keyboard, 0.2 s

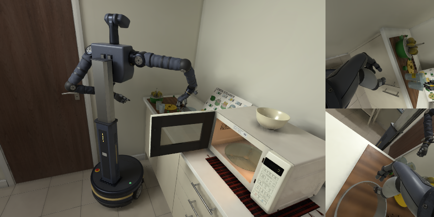R 213 619 1383, 10 99 2, -96 11 -24, 20, tips 15 29 125, 24 64 125, 6 65 126, -10 40 66, -21 39 60. L -300 640 1564, 91 18 -37, -22 -53 -82, 10, tips 15 -30 124, 15 -64 125, 6 -44 74, -10 -40 66, -22 -39 59. Base. Camera 701, 3 41 91, 100 -6 0

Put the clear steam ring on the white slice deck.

R> f11
